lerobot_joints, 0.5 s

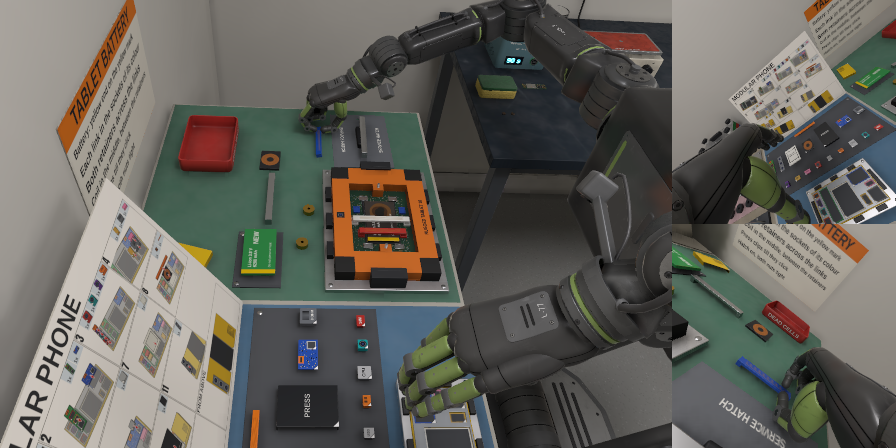R joints 93 79 -106 97 74 -28 23, 539 -415 -7, 20 8 -98, 97 10 21, 0, tips 18 36 106, 19 57 108, 7 45 62, -10 43 56, -22 42 50. L joints 113 70 -72 118 88 -97 47, 409 295 247, 0 0 -100, -100 0 0, 96, tips 15 12 123, 21 -106 124, 4 -106 125, -13 -107 122, -28 -104 102. Torso joints 334. Base. Camera 577 536 710, -7 -68 -73, -100 3 7
{"right_j1.pos": 92.7, "right_j2.pos": 78.6, "right_j3.pos": -106.3, "right_j4.pos": 96.9, "right_j5.pos": 74.3, "right_j6.pos": -28.1, "right_j7.pos": 23.1, "right_grip.pos": 0, "right_thumb_x.pos": 18.2, "right_thumb_y.pos": 35.9, "right_thumb_z.pos": 106.1, "right_index_x.pos": 18.8, "right_index_y.pos": 57.0, "right_index_z.pos": 108.0, "right_middle_x.pos": 6.7, "right_middle_y.pos": 44.8, "right_middle_z.pos": 62.3, "right_ring_x.pos": -10.1, "right_ring_y.pos": 42.7, "right_ring_z.pos": 55.6, "right_little_x.pos": -22.0, "right_little_y.pos": 42.0, "right_little_z.pos": 50.5, "left_j1.pos": 113.3, "left_j2.pos": 69.9, "left_j3.pos": -71.9, "left_j4.pos": 117.8, "left_j5.pos": 88.4, "left_j6.pos": -96.7, "left_j7.pos": 47.2, "left_grip.pos": 100, "left_thumb_x.pos": 15.1, "left_thumb_y.pos": 12.0, "left_thumb_z.pos": 123.1, "left_index_x.pos": 21.1, "left_index_y.pos": -105.7, "left_index_z.pos": 124.2, "left_middle_x.pos": 4.0, "left_middle_y.pos": -106.2, "left_middle_z.pos": 125.3, "left_ring_x.pos": -12.5, "left_ring_y.pos": -106.9, "left_ring_z.pos": 121.5, "left_little_x.pos": -28.1, "left_little_y.pos": -104.4, "left_little_z.pos": 102.2, "t1.pos": 334.1, "forward.pos": 0.0, "left.pos": 0.0, "turn_left.pos": 0.0}

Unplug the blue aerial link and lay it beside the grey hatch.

{"right_j1.pos": 92.7, "right_j2.pos": 78.5, "right_j3.pos": -106.3, "right_j4.pos": 96.9, "right_j5.pos": 74.3, "right_j6.pos": -28.2, "right_j7.pos": 23.1, "right_grip.pos": 5, "right_thumb_x.pos": 18.2, "right_thumb_y.pos": 31.4, "right_thumb_z.pos": 106.9, "right_index_x.pos": 18.1, "right_index_y.pos": 61.3, "right_index_z.pos": 108.0, "right_middle_x.pos": 6.7, "right_middle_y.pos": 44.8, "right_middle_z.pos": 62.2, "right_ring_x.pos": -10.6, "right_ring_y.pos": 42.2, "right_ring_z.pos": 56.1, "right_little_x.pos": -21.6, "right_little_y.pos": 42.0, "right_little_z.pos": 50.5, "left_j1.pos": 113.3, "left_j2.pos": 69.9, "left_j3.pos": -71.9, "left_j4.pos": 117.8, "left_j5.pos": 88.4, "left_j6.pos": -96.7, "left_j7.pos": 47.2, "left_grip.pos": 100, "left_thumb_x.pos": 15.1, "left_thumb_y.pos": 12.0, "left_thumb_z.pos": 123.1, "left_index_x.pos": 21.1, "left_index_y.pos": -105.6, "left_index_z.pos": 124.2, "left_middle_x.pos": 4.0, "left_middle_y.pos": -106.2, "left_middle_z.pos": 125.3, "left_ring_x.pos": -12.5, "left_ring_y.pos": -106.9, "left_ring_z.pos": 121.5, "left_little_x.pos": -28.1, "left_little_y.pos": -104.4, "left_little_z.pos": 102.2, "t1.pos": 333.9, "forward.pos": 0.2, "left.pos": -0.2, "turn_left.pos": 0.0}
